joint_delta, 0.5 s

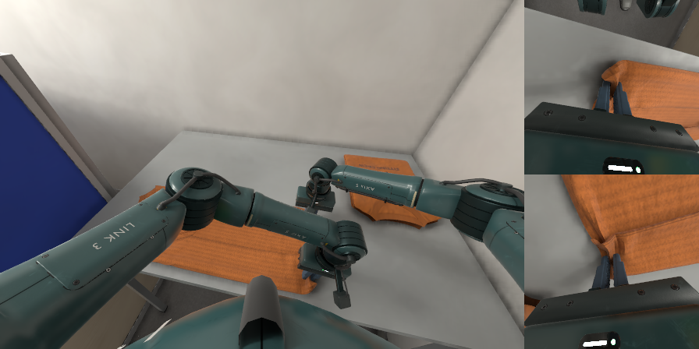R joints 69 32 -91 81 -106 74 63, 503 -161 20, 1 3 -100, 21 98 3, 8. L joints 74 -18 -111 75 -102 82 87, 316 -127 18, 5 19 -98, 20 96 20, 8. Torso joints 415. Base. Head 0 42. Camera 113 0 570, 74 0 -67, 0 -100 0

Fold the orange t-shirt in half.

R515515527533525501504497 L534578537605503477515499 B500500500
